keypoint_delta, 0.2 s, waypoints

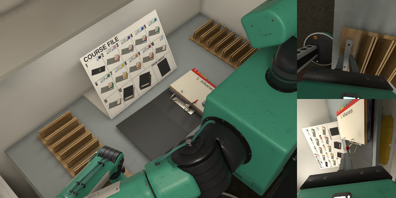R 228 1115 826, -61 50 61, 35 86 -36, 0. L -125 1206 521, 0 100 0, -69 0 73, 17. Base. Camera 2086, 0 79 61, 100 0 0

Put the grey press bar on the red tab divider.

R499500500499496502502504498 L500500500511500487489501511 B500500500
